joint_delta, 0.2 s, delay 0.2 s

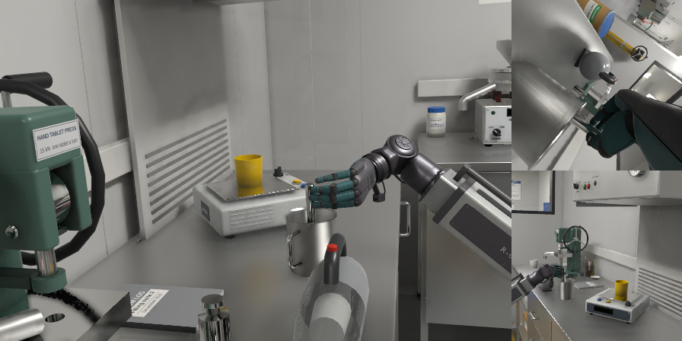R joints 65 125 25 72 -84 -144, 448 -368 1011, 88 -46 -14, 45 89 -13, 11, tips 15 34 122, 21 60 122, 4 60 124, -12 60 118, -28 56 107. Torso joints 277. Camera 1062 494 1315, -48 -85 -22, -86 50 -6

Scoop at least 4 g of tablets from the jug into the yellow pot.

R500500500500500501503t500499500i500501500m500501500r500501500l500500500
